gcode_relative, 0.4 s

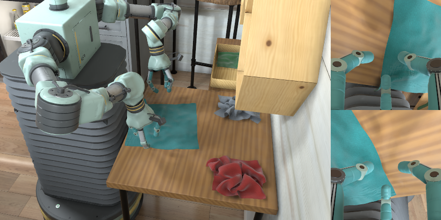R 391 -221 73, 19 13 -97, -75 -63 -23, 46, tips 0 -31 147, 27 16 147, -27 16 147. L 380 92 73, 22 -20 -96, 79 -54 29, 46, tips 0 31 147, 27 -15 146, -27 -15 147. Base. Camera 622 -1022 846, -16 77 -62, 98 21 0

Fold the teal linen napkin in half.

T1 G91 G1 X12.4 Y13.0 Z-16.0 A-1.7 B-3.7 C-0.7 S45.7
T2 G91 G1 X-2.5 Y-9.4 Z-16.0 A4.3 B-3.3 C7.0 S46.4
